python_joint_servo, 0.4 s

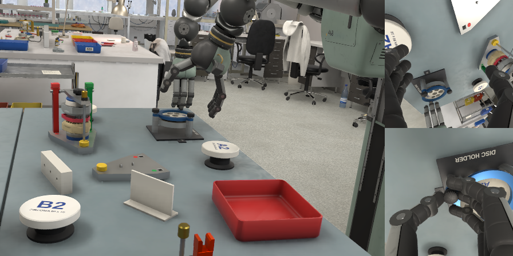R joints 109 16 -125 88 -61 19 68, 580 -105 943, 1 1 -100, -6 100 1, 16, tips 0 -15 143, 23 6 142, 0 19 147, -23 6 142. L joints 89 55 -81 107 -75 -6 -41, 599 229 1034, 35 -22 -91, 93 1 36, 109, tips 0 64 145, 23 -63 146, 0 -63 146, -23 -63 146. Torso joints 761. Base. Camera 737 1217 1241, -14 -95 -27, -99 13 8
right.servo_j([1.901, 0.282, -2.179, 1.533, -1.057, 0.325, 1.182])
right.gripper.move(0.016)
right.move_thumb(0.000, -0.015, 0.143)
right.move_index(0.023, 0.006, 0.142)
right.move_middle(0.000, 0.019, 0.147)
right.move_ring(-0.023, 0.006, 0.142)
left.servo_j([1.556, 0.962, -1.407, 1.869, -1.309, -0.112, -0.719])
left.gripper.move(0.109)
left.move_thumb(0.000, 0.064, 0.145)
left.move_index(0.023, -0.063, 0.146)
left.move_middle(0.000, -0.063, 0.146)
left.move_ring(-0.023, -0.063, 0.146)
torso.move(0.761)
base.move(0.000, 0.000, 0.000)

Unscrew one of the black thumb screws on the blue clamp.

right.servo_j([1.938, 0.260, -2.232, 1.549, -1.002, 0.359, 0.289])
right.gripper.move(0.001)
right.move_thumb(0.000, -0.003, 0.139)
right.move_index(0.023, 0.008, 0.143)
right.move_middle(0.000, 0.006, 0.143)
right.move_ring(-0.023, 0.008, 0.143)
left.servo_j([1.558, 0.965, -1.405, 1.873, -1.311, -0.110, -0.717])
left.move_thumb(0.000, 0.065, 0.145)
torso.move(0.760)
